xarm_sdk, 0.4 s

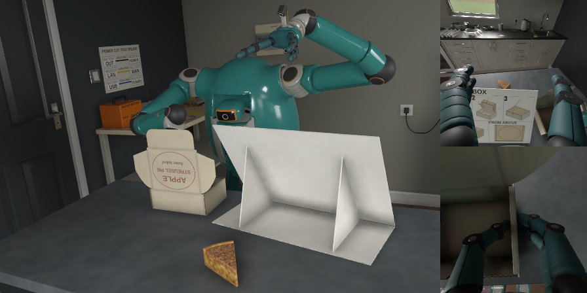R 567 -19 53, 50 3 -87, 7 -100 0, 9, tips 0 -13 144, 12 13 146, -12 13 146. L 529 338 434, 94 -13 -31, -13 -99 2, 126, tips 0 75 145, 12 -74 147, -12 -74 147. Base. Camera 1445 751 471, -82 -51 -26, -51 86 -9
right.set_servo_cartesian([567.4, -19.1, 53.2, 179.9, -30.0, 4.2])
right.set_gripper_position(58)
right.move_thumb(0.0, -12.7, 144.3)
right.move_index(11.5, 13.0, 145.8)
right.move_middle(-11.5, 13.1, 145.9)
left.set_servo_cartesian([528.6, 337.8, 434.3, 176.3, -71.7, -3.9])
left.set_gripper_position(850)
left.move_thumb(0.0, 75.2, 145.4)
left.move_index(11.5, -74.1, 146.5)
left.move_middle(-11.5, -74.1, 146.5)
base.move(0.0, 0.0, 0.0)

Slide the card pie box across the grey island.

right.set_servo_cartesian([571.2, -25.5, 53.8, 179.9, -30.0, 4.2])
right.set_gripper_position(0)
right.move_thumb(0.0, 0.6, 139.5)
right.move_index(11.5, 3.0, 142.4)
right.move_middle(-11.5, 3.0, 142.4)
left.set_servo_cartesian([528.7, 337.8, 434.1, 176.3, -71.7, -3.9])
